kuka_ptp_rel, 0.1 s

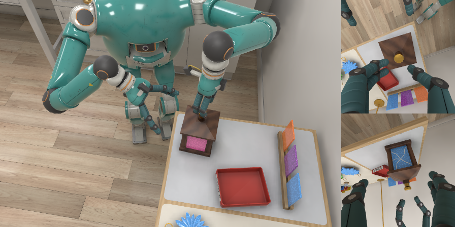R joints 87 43 -20 118 73 -86 -70, 517 12 962, 31 69 -66, -85 51 14, 126, tips 0 -75 146, 12 74 147, -12 74 147. L joints 133 56 -67 80 -75 110 -165, 554 134 1017, 1 0 -100, -73 68 0, 40, tips 0 29 146, 12 -28 147, -12 -28 147. Torso joints 331. Base. Camera 1018 -67 1691, -55 11 -83, 17 98 1

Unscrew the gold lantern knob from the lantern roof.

R: PTP_REL {A1 1.18, A2 -1.44, A3 -2.35, A4 -1.43, A5 -1.58, A6 0.52, A7 -1.93}
L: GRIP(40.1)
